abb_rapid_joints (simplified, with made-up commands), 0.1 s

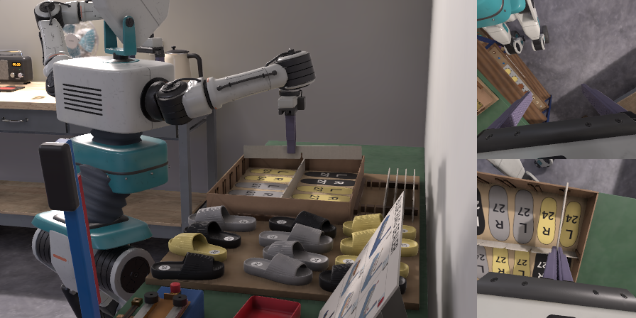R joints 114 50 -112 98 -78 85 -72, 481 -276 104, 3 -3 -100, 89 47 1, 2. L joints -28 131 49 106 128 -91 43, 393 272 250, 0 0 -100, 0 100 0, 128. Torso joints 299. Base. Camera -1180 -1549 626, 72 65 -26, 66 -75 -1
T_ROB_R: MoveAbsJ [114.0,49.9,-111.6,98.4,-77.6,85.1,-72.5], v10, fine, tool0;
T_ROB_R: g_MoveTo 1.6;
T_ROB_L: MoveAbsJ [-27.8,131.3,48.6,105.6,127.9,-91.5,42.8], v10, fine, tool0;
T_ROB_L: g_MoveTo 128.0;
Set_torso [299.2];
Set_base [0.0,0.0,0.0];

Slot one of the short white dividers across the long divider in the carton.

T_ROB_R: MoveAbsJ [113.6,50.1,-111.6,98.8,-77.5,84.6,-72.3], v40, fine, tool0;
T_ROB_R: g_MoveTo 0.1;
T_ROB_L: MoveAbsJ [-27.8,131.4,48.6,105.6,127.9,-91.5,42.9], v10, fine, tool0;
Set_base [-0.1,0.0,0.0];
